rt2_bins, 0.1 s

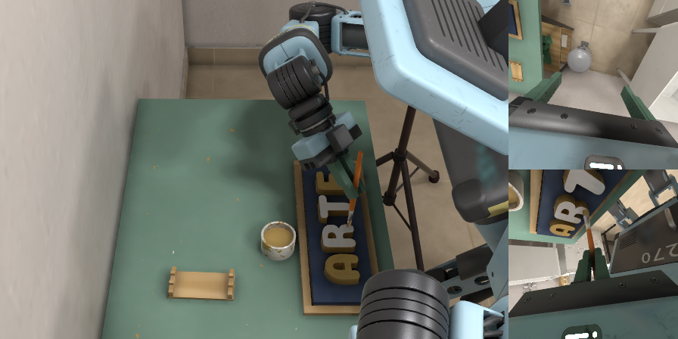R 321 -22 133, -50 51 -70, -72 -70 1, 9. L 395 477 330, 0 0 -100, 0 100 0, 110. Base. Camera 525 749 1016, -3 -68 -73, -100 2 2

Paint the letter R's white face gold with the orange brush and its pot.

0 132 131 128 128 128 128 255 128 128 128 128 128 128 0 128 128 128
